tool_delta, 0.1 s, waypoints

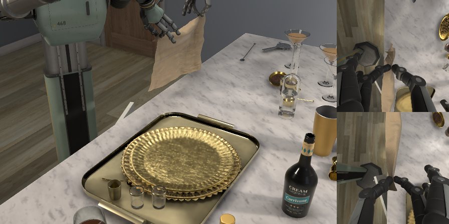R -37 558 1584, 26 89 37, 88 -6 -47, 0, tips 0 -8 145, 23 77 145, 0 8 147, -23 77 145. L 153 556 1866, 5 100 -4, 83 -7 -55, 0, tips 0 6 145, 23 -77 145, 0 -12 146, -23 -78 145. Camera 861, 0 50 86, 100 0 0

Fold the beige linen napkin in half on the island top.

R510488484502499501500t500511495i500501500m500482491r500500501 L500488481501500500500t500480488i500500500m500532482r500500500
